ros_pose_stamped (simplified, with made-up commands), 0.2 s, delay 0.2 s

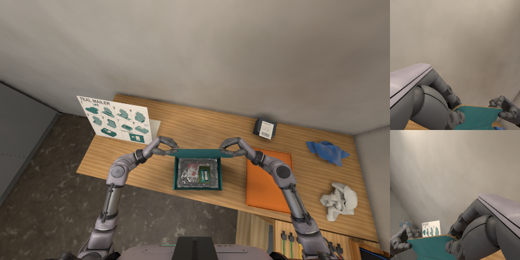R 348 -123 1112, -10 96 -26, 96 16 24, 0, tips 15 39 124, 21 53 126, 5 51 125, -11 47 122, -28 48 110. L 351 88 1111, -13 -96 -26, -95 19 -24, 0, tips 15 -38 124, 21 -52 126, 5 -49 125, -11 -47 121, -28 -48 109. Base. Head 0 69. Camera 216 0 1686, 36 0 -93, 0 -100 0
right_pose: {position: {x: 0.3483, y: -0.1233, z: 1.1118}, orientation: {x: -0.453, y: -0.650, z: -0.463, w: 0.396}}
right_gripper: {position: 0.0000}
right_thumb: {thumb_x: 0.0154, thumb_y: 0.0385, thumb_z: 0.1239}
right_index: {index_x: 0.0209, index_y: 0.0525, index_z: 0.1257}
right_middle: {middle_x: 0.0050, middle_y: 0.0506, middle_z: 0.1246}
right_ring: {ring_x: -0.0108, ring_y: 0.0471, ring_z: 0.1217}
right_little: {little_x: -0.0283, little_y: 0.0483, little_z: 0.1096}
left_pose: {position: {x: 0.3513, y: 0.0875, z: 1.1110}, orientation: {x: 0.446, y: -0.657, z: 0.454, w: 0.404}}
left_gripper: {position: 0.0000}
left_thumb: {thumb_x: 0.0155, thumb_y: -0.0376, thumb_z: 0.1241}
left_index: {index_x: 0.0208, index_y: -0.0515, index_z: 0.1260}
left_middle: {middle_x: 0.0050, middle_y: -0.0495, middle_z: 0.1251}
left_ring: {ring_x: -0.0107, ring_y: -0.0468, ring_z: 0.1211}
left_little: {little_x: -0.0282, little_y: -0.0479, little_z: 0.1095}
base: {forward: 0.0000, left: 0.0000, turn_left: 0.000}
head: {pan: 0.000, tilt: 1.200}

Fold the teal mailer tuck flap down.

right_pose: {position: {x: 0.3416, y: -0.1230, z: 1.1098}, orientation: {x: -0.397, y: -0.701, z: -0.506, w: 0.308}}
right_thumb: {thumb_x: 0.0180, thumb_y: 0.0588, thumb_z: 0.1149}
right_index: {index_x: 0.0198, index_y: 0.0410, index_z: 0.1210}
right_middle: {middle_x: 0.0050, middle_y: 0.0475, middle_z: 0.1228}
right_ring: {ring_x: -0.0110, ring_y: 0.0449, ring_z: 0.1207}
right_little: {little_x: -0.0283, little_y: 0.0489, little_z: 0.1096}
left_pose: {position: {x: 0.3445, y: 0.0873, z: 1.1089}, orientation: {x: 0.388, y: -0.707, z: 0.500, w: 0.315}}
left_thumb: {thumb_x: 0.0171, thumb_y: -0.0575, thumb_z: 0.1157}
left_index: {index_x: 0.0198, index_y: -0.0377, index_z: 0.1199}
left_middle: {middle_x: 0.0050, middle_y: -0.0456, middle_z: 0.1225}
left_ring: {ring_x: -0.0110, ring_y: -0.0457, ring_z: 0.1204}
left_little: {little_x: -0.0281, little_y: -0.0485, little_z: 0.1095}
head: {pan: -0.001, tilt: 1.200}
